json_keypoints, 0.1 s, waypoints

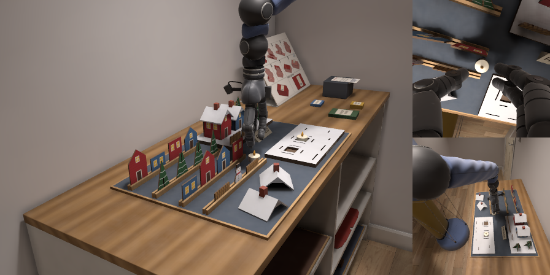R 722 -158 88, 0 0 -100, 26 -97 0, 45, tips 0 -35 177, 15 33 179, -15 32 178. Base. Camera 197 791 513, 55 -75 -37, -81 -58 -4
{"arm": {"points": [721.8, -158.1, 208.5, 713.1, -126.8, 88.5, 730.2, -189.8, 88.5], "thumb": [0.0, -34.8, 177.0], "index": [15.2, 33.4, 178.6], "middle": [-15.2, 32.5, 178.4]}, "base": [0.0, 0.0, 0.000]}

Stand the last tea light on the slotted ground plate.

{"arm": {"points": [722.5, -156.9, 196.0, 713.2, -125.7, 76.0, 732.5, -188.1, 76.0], "thumb": [0.0, -34.9, 176.9], "index": [15.2, 33.6, 178.5], "middle": [-15.2, 32.6, 178.3]}, "base": [0.0, 0.1, 0.000]}
